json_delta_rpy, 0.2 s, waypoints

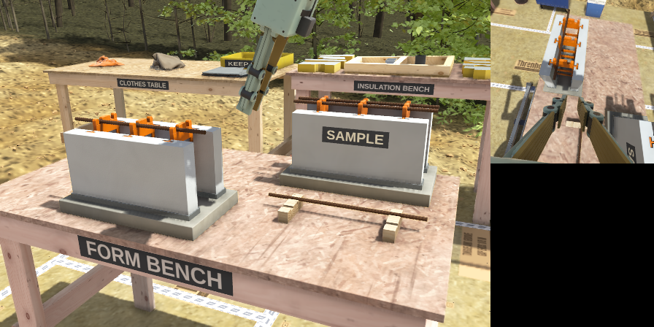R 761 -475 979, 39 0 -92, 1 -100 0, 30. Base. Camera 336 414 1185, 42 -84 -33, -90 -44 -3

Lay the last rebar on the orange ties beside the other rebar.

{"arm": {"position": {"x": -75.8, "y": -24.6, "z": -65.7}, "rotation": {"roll": 0.1, "pitch": 1.1, "yaw": -0.4}}, "base": {"forward": 0.6, "left": -0.1, "turn_left": 0.0}}
